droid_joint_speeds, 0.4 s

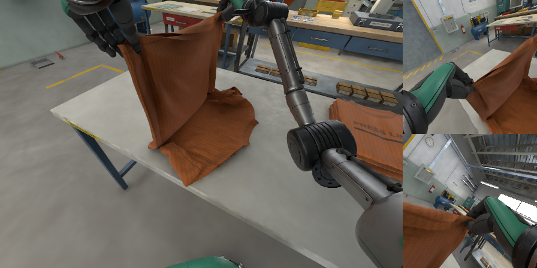R joints 71 19 -15 71 34 -38 -4, 809 -217 320, 77 18 -61, 60 12 79, 0, tips 16 39 124, 22 52 126, 3 48 125, -13 47 121, -27 49 109. L joints 97 27 -56 119 40 -116 97, 513 40 324, 39 -23 -89, -85 -47 -24, 0, tips 14 -43 124, 22 -51 126, 3 -48 126, -12 -47 121, -28 -49 110. Torso joints 187. Base. Head -11 36. Camera 170 -17 431, 66 -16 -73, -19 -98 4

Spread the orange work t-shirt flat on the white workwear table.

[0.02, -0.02, -0.02, -0.05, -0.01, 0.02, -0.01, 1.00, 0.000, 0.000, 0.000, 0.000, 0.000, 0.000, 0.000, 0.000, 0.000, 0.000, 0.000, 0.000, 0.000, 0.000, 0.000, -0.02, 0.03, 0.01, -0.01, 0.00, 0.03, -0.02, 1.00, 0.000, 0.000, 0.000, 0.000, 0.000, 0.000, 0.000, 0.000, 0.000, 0.000, 0.000, 0.000, 0.000, 0.000, 0.000, 0.000, 0.034, 0.036, 0.003, 0.00, 0.00]
